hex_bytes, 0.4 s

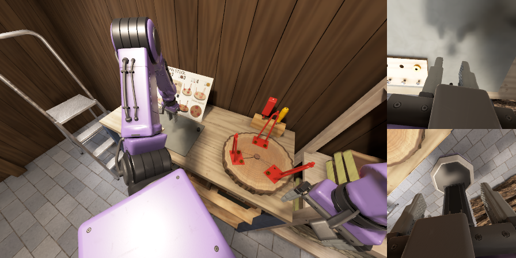R 283 388 47, 0 100 0, 53 0 -85, 94. L -126 561 568, 1 100 0, 83 -1 -56, 30. Base. Head 58 49. Camera 664, 0 75 66, 100 0 0

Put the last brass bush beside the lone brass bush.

8008008008008008000005CB4F693B80F80C47EAF9800800800800800
